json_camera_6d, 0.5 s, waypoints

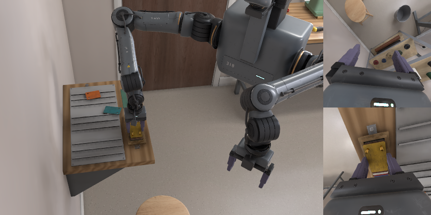R -122 97 1710, -4 71 71, -98 10 -16, 54. L 256 201 1112, -5 70 71, 83 42 -36, 94. Base. Camera 1331, 5 -70 -71
{"right": {"position": [-0.122, 0.097, 1.710], "rotation": [0.179, 0.702, -0.689, -0.983, 0.096, -0.157], "gripper": 0.054}, "left": {"position": [0.256, 0.201, 1.112], "rotation": [0.557, -0.572, 0.602, 0.829, 0.424, -0.365], "gripper": 0.094}, "base": [0.000, 0.000, 0.000]}

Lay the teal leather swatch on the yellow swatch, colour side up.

{"right": {"position": [-0.123, 0.090, 1.707], "rotation": [0.179, 0.702, -0.689, -0.983, 0.096, -0.157], "gripper": 0.069}, "left": {"position": [0.256, 0.201, 1.112], "rotation": [0.557, -0.572, 0.602, 0.829, 0.424, -0.365], "gripper": 0.094}, "base": [0.000, 0.000, 0.000]}
